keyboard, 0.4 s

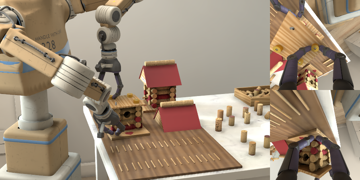R -84 622 1535, 20 75 63, -95 0 30, 4, tips 0 -10 146, 0 10 147. L -101 517 1657, 0 100 0, -89 0 45, 19, tips 0 19 145, 0 -17 146. Base. Camera 658, 0 29 96, 100 1 0

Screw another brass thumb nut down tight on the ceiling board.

R> z6 L> q40 z5 thumb 0 1 0 index 0 -1 0
